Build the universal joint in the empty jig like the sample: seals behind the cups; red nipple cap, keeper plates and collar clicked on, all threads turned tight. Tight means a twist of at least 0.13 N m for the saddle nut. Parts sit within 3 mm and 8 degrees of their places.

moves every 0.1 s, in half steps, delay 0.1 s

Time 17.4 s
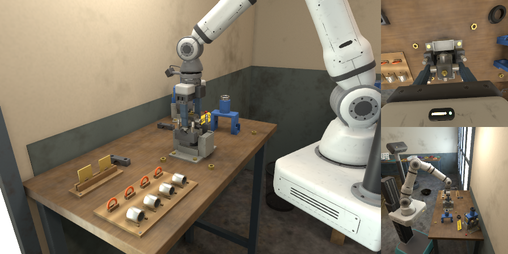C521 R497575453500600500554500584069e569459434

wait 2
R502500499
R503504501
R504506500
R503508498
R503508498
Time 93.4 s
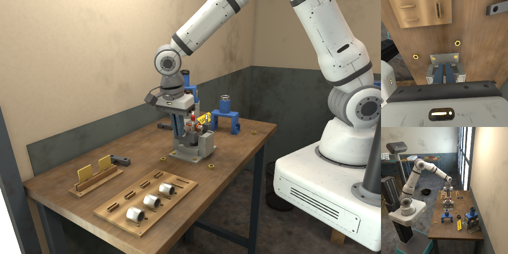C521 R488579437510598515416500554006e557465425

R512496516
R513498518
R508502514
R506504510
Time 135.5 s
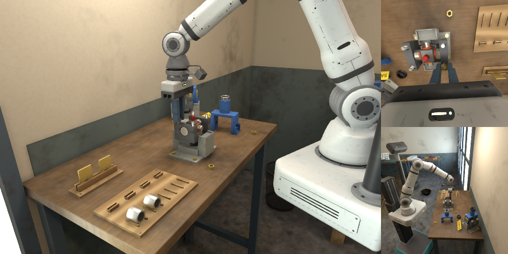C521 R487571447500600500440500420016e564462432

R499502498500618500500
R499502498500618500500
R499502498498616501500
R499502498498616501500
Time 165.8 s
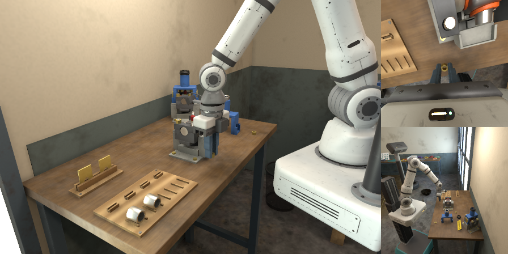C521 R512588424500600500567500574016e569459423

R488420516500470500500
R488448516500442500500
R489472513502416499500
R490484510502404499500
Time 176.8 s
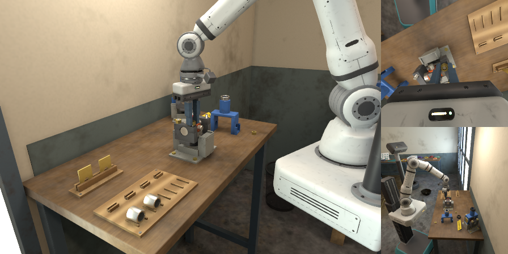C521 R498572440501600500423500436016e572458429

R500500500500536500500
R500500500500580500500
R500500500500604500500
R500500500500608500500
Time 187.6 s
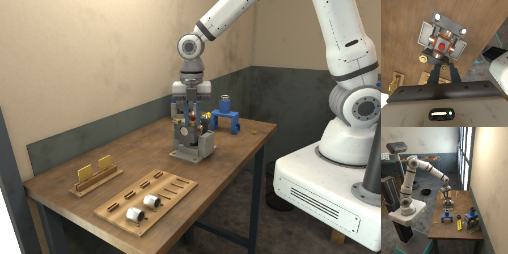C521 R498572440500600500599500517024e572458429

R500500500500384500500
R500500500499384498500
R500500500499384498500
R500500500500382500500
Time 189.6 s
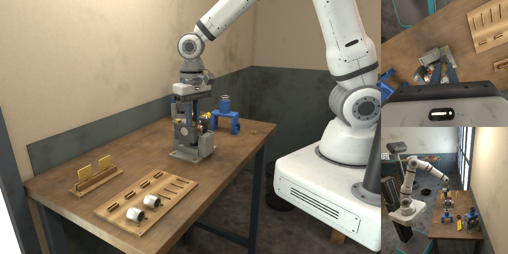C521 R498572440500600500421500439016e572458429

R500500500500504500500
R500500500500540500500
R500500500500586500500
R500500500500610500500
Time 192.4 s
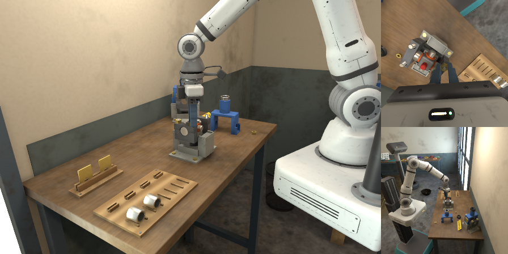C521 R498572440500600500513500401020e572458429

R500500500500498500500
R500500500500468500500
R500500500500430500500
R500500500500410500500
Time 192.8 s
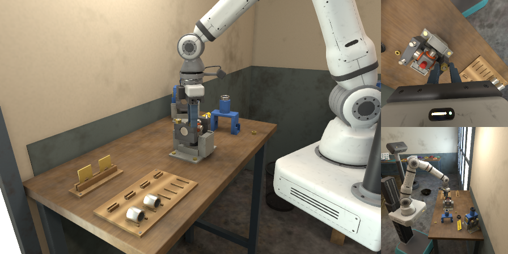C521 R498573440500600500528500404024e572458429

R500500500500408500500
R500498500499408498500
R500498500499410498476
R500500500500438500500
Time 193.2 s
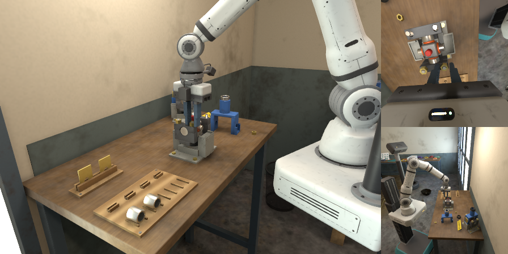C521 R498572440501600500583499444024e572458429

R503500501500474500500
hold
R500500500500504500500
R500500500500536500500
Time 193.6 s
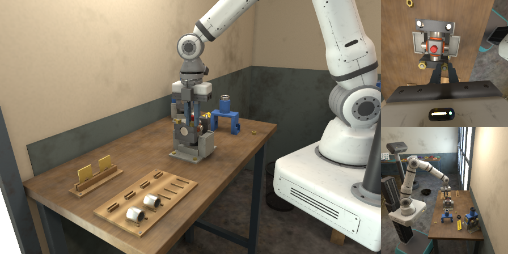C521 R498573440500600500592500461016e572458429

R500500500500572500500
R502500499500574500500
R502500499500554500500
R502500499500540500500
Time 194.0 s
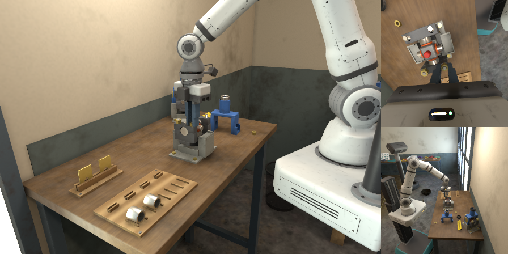C521 R498573440500600500564500423016e572458429

R502500499500536500500
R502500499500538500500
R502500499500538500500
R502500499500526500500
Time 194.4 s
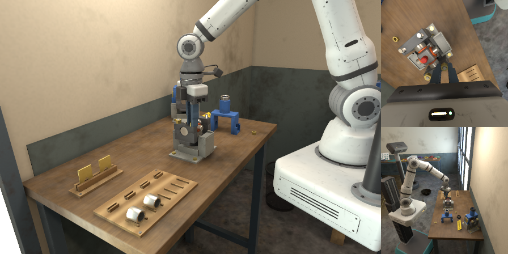C521 R498573440500600500544500410016e572458429

hold
hold
R502500499500502500511
hold
hold
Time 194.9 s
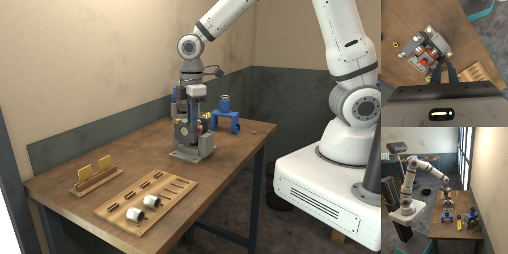C521 R498573440500600500537500407016e572458429

hold
hold
hold
R500474500
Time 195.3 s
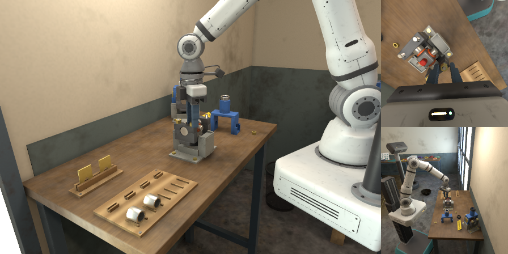C521 R498573440500600500537500407027e572458429

R499452503500496500505
R499452519500472500500
R496466537500446500500
R491484553500422500500
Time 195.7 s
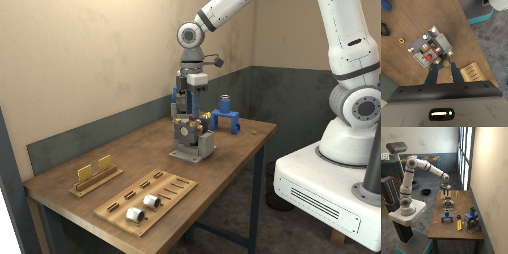C521 R498564444500600500555500416032e576456429

R493498560500408500500
R492506562500404500500
R491508565500402500500
R491506565500402500500
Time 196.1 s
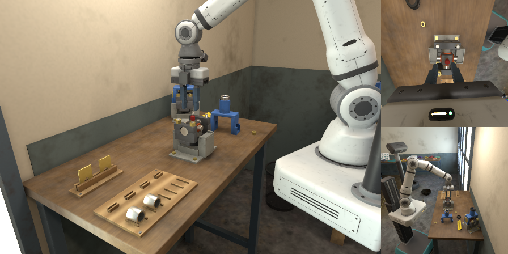C521 R496564456500600500593500463032e574457433

R491506565502402499500
R491504565502402499500
R492506562500402500500
R493508560500400500500
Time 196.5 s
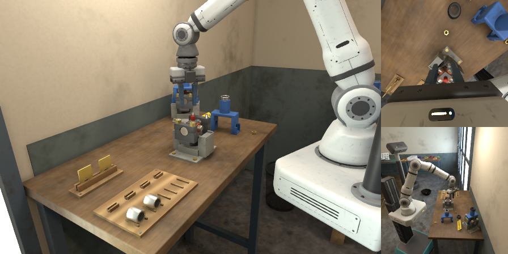C521 R494565470500600500594500535032e570460439

R492510558500400500500
R493516552500402500500
R494524545500408500500
R495538540500434500500
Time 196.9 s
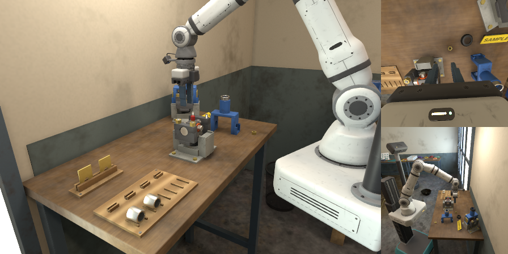C521 R493568482500600499546500589032e566463445

R497552534501464502500
R497568523501484502500
R497574511
R498566504
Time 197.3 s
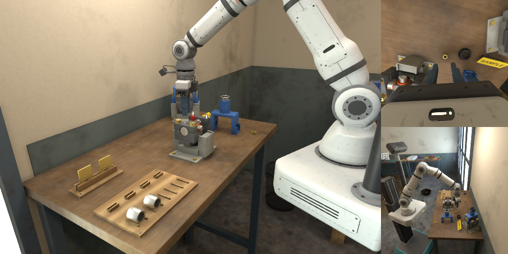C521 R492581488500600499523501597032e560468451

R501552502
R502528499
hold
hold
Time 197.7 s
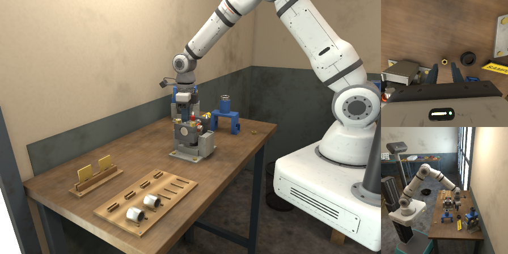C521 R492590488500600500523500597032e555472453

hold
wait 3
R504518500
R506538499500498500500
R504546500
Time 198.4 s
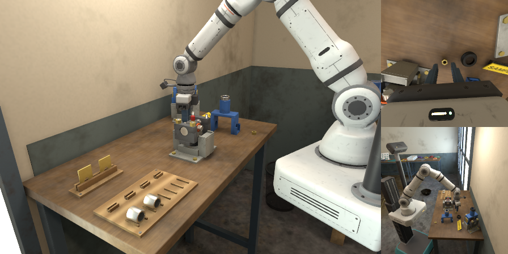C521 R493594488500600500522500597032e554473454

R503542501
R502534499
R500522500
R500510500
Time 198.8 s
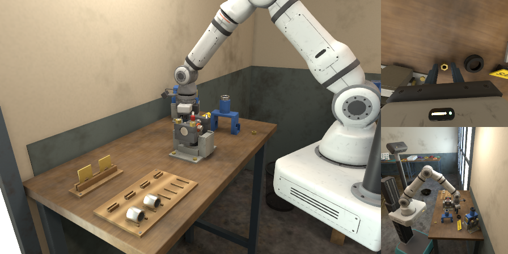C521 R493601488500600500522500598032e551477456

hold
R502500499
R500500500500500500468
hold
hold
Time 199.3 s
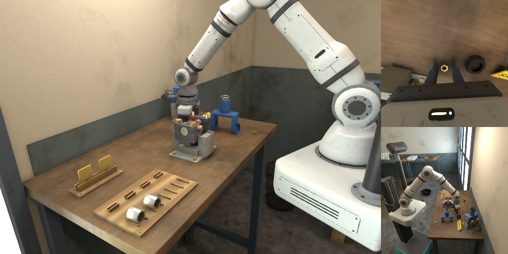C521 R493602488500600500522500598032e551477456

hold
hold
hold
hold
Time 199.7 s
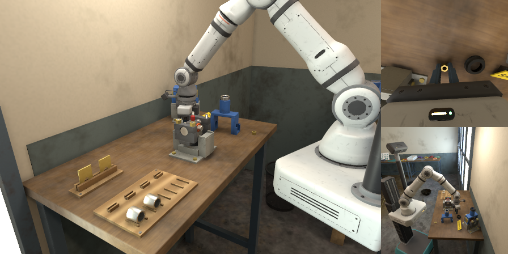C521 R493602488500600500522500598016e551477456

hold
R502472499
R502442499
R501412495
R503398489500494500500
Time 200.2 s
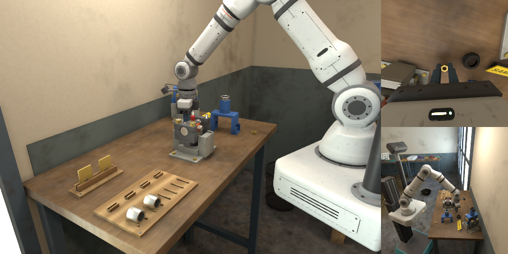C521 R493591488499600500522500598016e556472453

R504416484499462498500
R505446481499426498500
R504468479500406500500
R507472475500400500500
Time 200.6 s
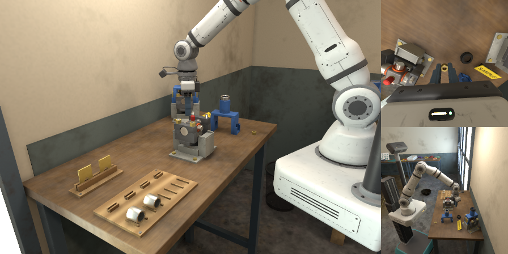C521 R494578484500600500485500599016e561467449

R510474473500398500500
R507476473500398500500
R507478473500398500500
R508476470499398498500
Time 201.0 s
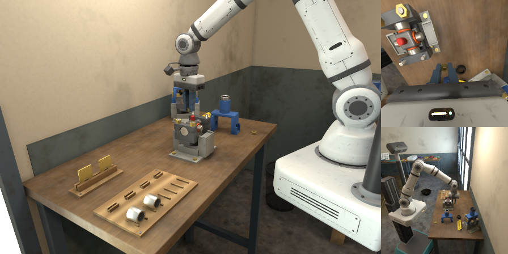C521 R496572478500600500415500553016e566463444

R508476470499398498500
R509476472500396500500
R509476472500396500500
R508476470500398500500
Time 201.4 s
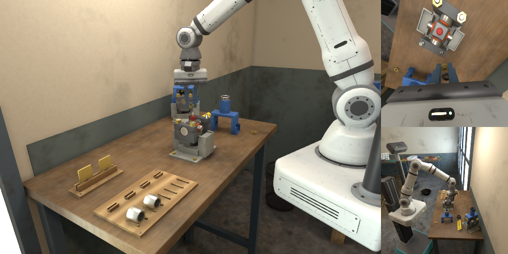C521 R498566472500600500402500479016e571460440

R507482473499400498500
R506488478499408498500
R504506484500438500500
R503522489498470501500
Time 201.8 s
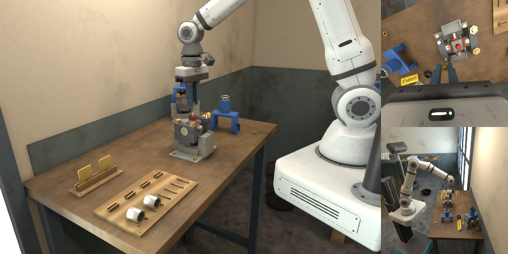C521 R499564467501600500431501427016e573458438

R500518496498490501500
R500508500500498500500
hold
hold
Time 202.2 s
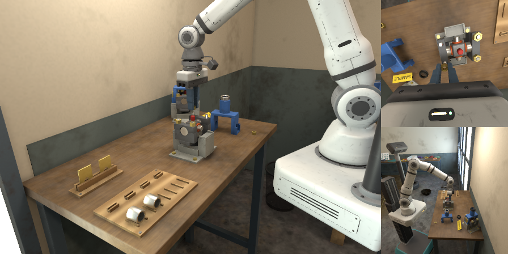C521 R499567466501600500437500422016e572459438

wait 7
R500504500
R499510498
R499512498
R502510499
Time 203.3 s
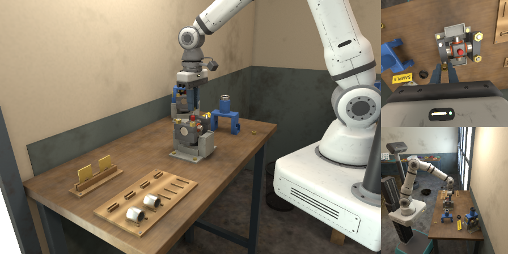C521 R499569466501600500437500422016e571459438

R502508499
R500508500
R500510500
R500508500
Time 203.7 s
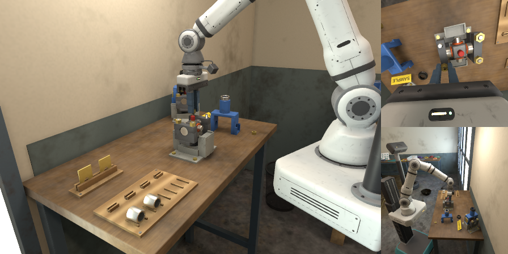C521 R499570466501600500437500422016e571459438

hold
R500500500
hold
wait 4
R500500500501548502500
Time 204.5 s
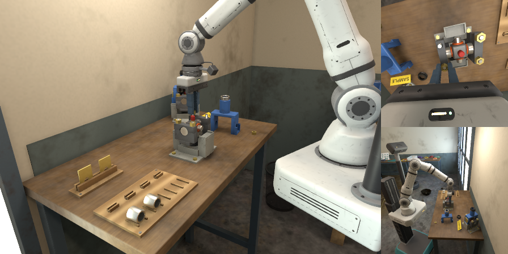C521 R499571466501600500437500422016e570460438

R500502500501598502500
R500502500500616500500
R500502500500616500500
R500502500500616500500
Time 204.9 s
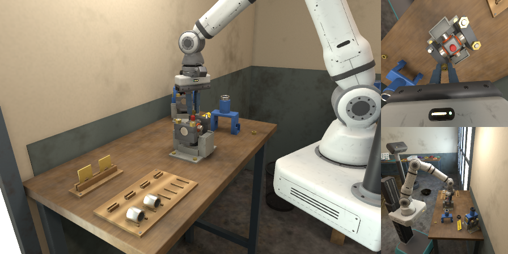C521 R499571466500600500405500469016e570460438

R500502500500616500500
R501502502500616500500
R501502502500616500500
R501502502500616500500
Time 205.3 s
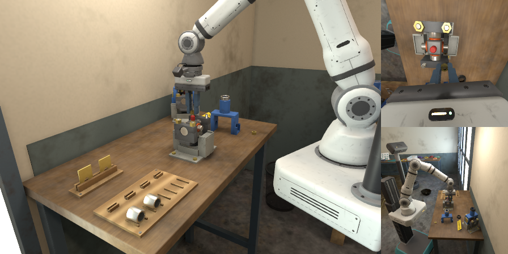C521 R499571466500600500415500552016e570460438

R501502502500616500500
R501502502502616499500
R501502502500616500500
R501502502500618500500
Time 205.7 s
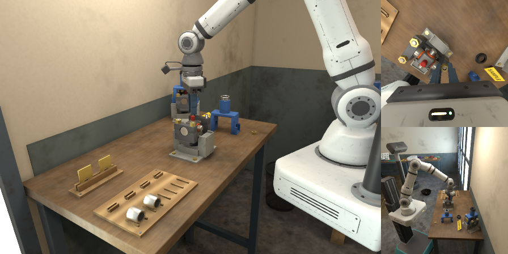C521 R498571466500600500495500600016e570460438

R503502501500618500500
R503502501500616500500
R503502501500616500500
R503502501500616500500
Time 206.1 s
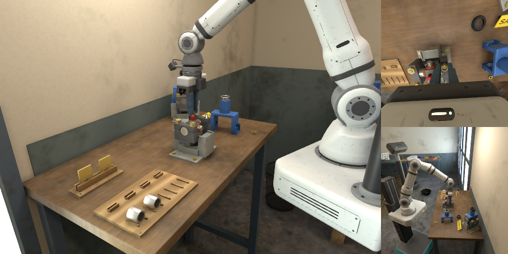C521 R498571466500600500573500568016e570460438

R503502501500616500500
R502502499502616499500
R502502499502616499500
R502502499500618500500
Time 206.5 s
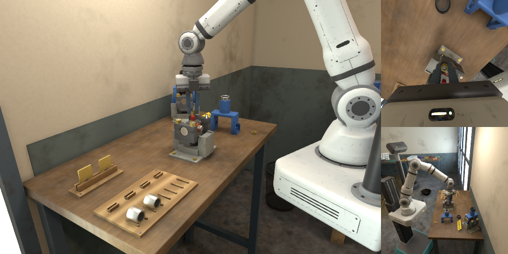C521 R499571466500600500599500488016e570460438

R502502499500618500500
R502502499501616502500
R502502499501616502500
R502502499500616500500
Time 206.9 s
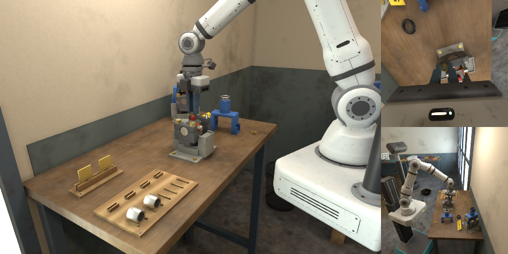C521 R499571466500600500563500423016e570460438

R500502500500608500500
R500502500500568500500
R500502500500526500500
hold
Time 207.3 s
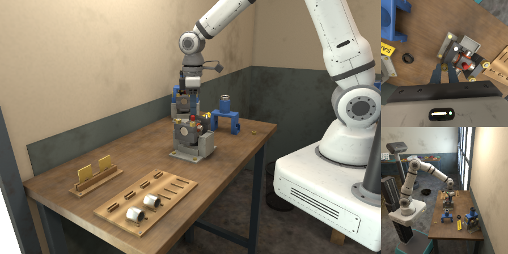C521 R499572466500600500497500400016e570460438

hold
R500502500500498500510
R500502500500498500508
hold
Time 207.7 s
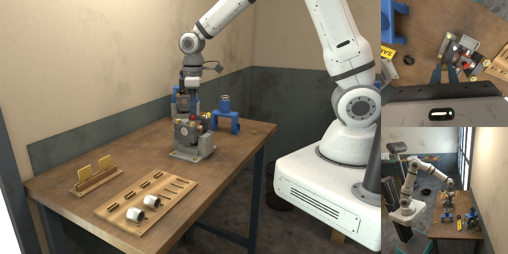C521 R499572466500600500494500400016e570460438

hold
R500498500500492500500
R500500500500452500500
R498500501500408500500
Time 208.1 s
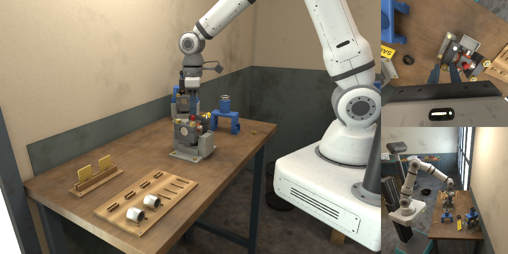C521 R499572466500600500497500400024e570460438

R500500500500388500500
R500498500500384500500
R500498500500382500500
R500500500500382500500
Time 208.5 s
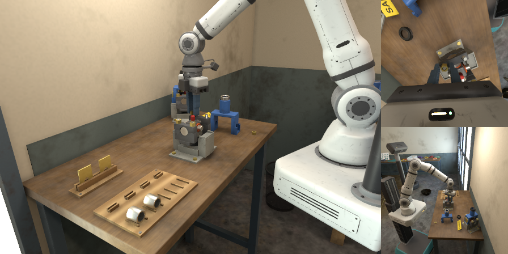C521 R499572466500600500567500425024e570460438

R500500500500384500500
R500500500499384498500
R500500500499384498500
R500500500500384500500
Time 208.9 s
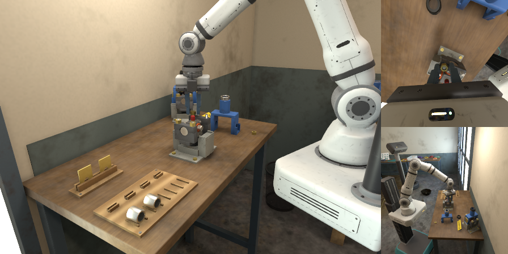C521 R499572466500600500600500503024e570460438

R500500500500382500500
R500500500500382500500
R500500500500384500500
R502500499500384500500
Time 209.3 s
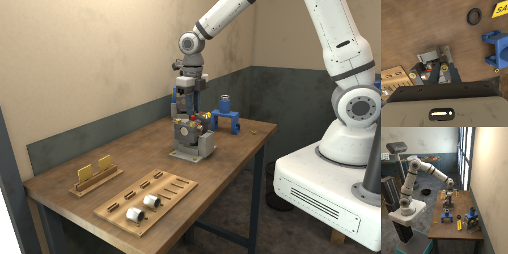C521 R499572466500600500561500579024e570460438

R502498499500384500500
R500498500500384500500
R498500501500384500500
R500500500502382499500
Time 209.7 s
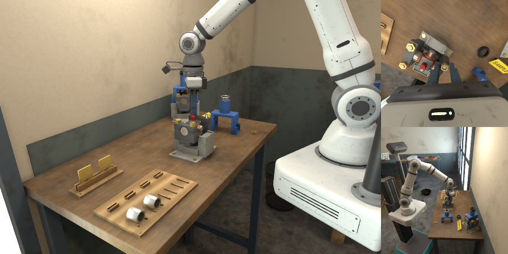C521 R499572466500600500480500598024e570460438

R500500500502382499500
R500500500499384498500
R500500500499384498500
R500500500500384500500
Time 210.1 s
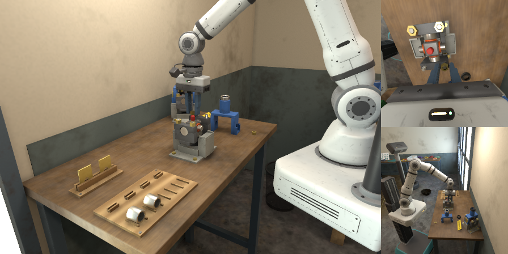C521 R499572466500600500412500547024e570460438

R502500499500384500500
R502500499500390500476
R500500500500430500500
hold
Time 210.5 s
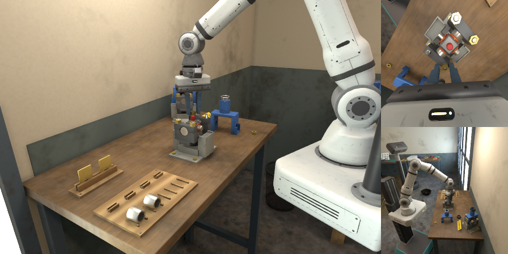C521 R499572466500600500409500459021e570460438

hold
R500498500500508500500
R500498500500544500500
R500498500500586500500
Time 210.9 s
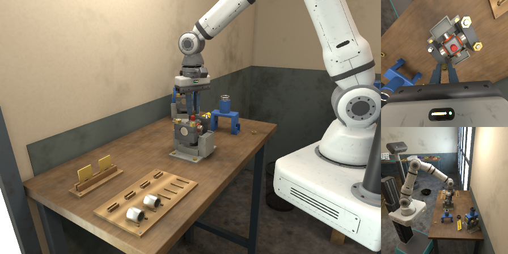C521 R499572466500600500410500457016e570460438

R500498500500606500500
R500498500500608500500
R500498500500608500500
R500498500500608500500
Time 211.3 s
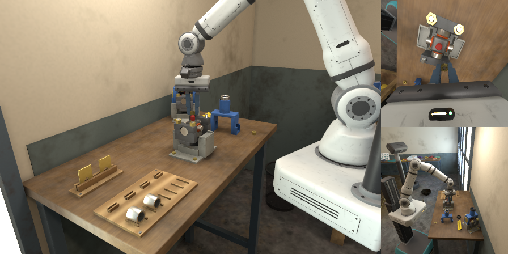C521 R499572466500600500407500535016e570460438

R500498500501608502500
R500498500501608502500
R500498500500608500500
R500498500500608500500
